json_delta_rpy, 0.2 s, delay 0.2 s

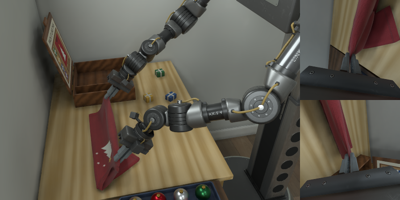R 685 -174 867, 66 0 -76, 76 0 66, 4. L 680 206 867, 66 0 -75, -75 0 -66, 6. Base. Camera 696 912 1610, -15 -80 -58, -98 20 -2

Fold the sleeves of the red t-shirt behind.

{"right": {"position": {"x": -8.9, "y": 0.5, "z": -9.3}, "grip": 0.01}, "left": {"position": {"x": -9.5, "y": 0.1, "z": -9.4}, "grip": 0.07}}
